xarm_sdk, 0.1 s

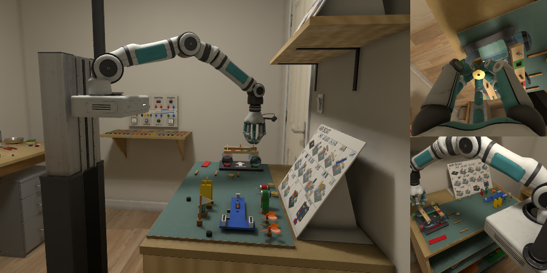R 667 346 998, 0 0 -100, -96 -29 0, 19, tips 0 -17 146, 16 -5 147, 11 15 146, -11 15 146, -17 -6 146. Base. Camera 601 -1149 1245, -12 98 -15, 99 12 1
arm.set_servo_cartesian([666.7, 345.7, 997.9, -179.9, 0.2, -73.0])
arm.set_gripper_position(105)
arm.move_thumb(0.0, -16.5, 146.2)
arm.move_index(16.4, -4.7, 146.5)
arm.move_middle(10.7, 14.6, 146.2)
arm.move_ring(-10.6, 15.3, 146.4)
arm.move_little(-16.8, -5.5, 145.7)
base.move(0.0, 0.0, 0.0)

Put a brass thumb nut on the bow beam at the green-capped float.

arm.set_servo_cartesian([667.3, 345.7, 994.8, -179.8, 0.3, -73.0])
arm.set_gripper_position(25)
arm.move_thumb(0.0, -5.6, 140.9)
arm.move_index(1.9, 1.7, 137.5)
arm.move_middle(3.1, 0.9, 138.2)
arm.move_ring(-1.6, 1.9, 138.2)
arm.move_little(-4.0, 0.1, 138.9)
base.move(-0.1, -0.1, 0.0)
